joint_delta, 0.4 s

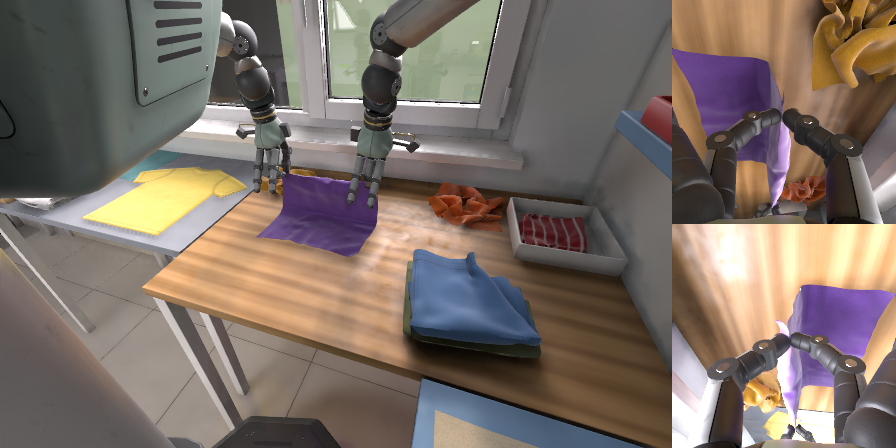R joints 91 50 -120 104 -52 -12 -22, 521 -276 130, 17 5 -98, -94 29 -15, 0, tips 0 -3 141, 23 103 129, 0 13 144, -23 102 129. L joints 86 2 -116 68 -54 3 -38, 592 -41 126, 10 -14 -98, 95 -28 14, 0, tips 0 8 143, 23 -102 129, 0 -10 144, -23 -103 129. Torso joints 836. Base. Camera -160 -244 482, 81 8 -58, 6 -100 -5

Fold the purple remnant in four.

R451497494523524474513500t500511494i500500500m500488496r500500500 L470522492545502474515499t500496499i500501500m500504498r500500500 B500500500
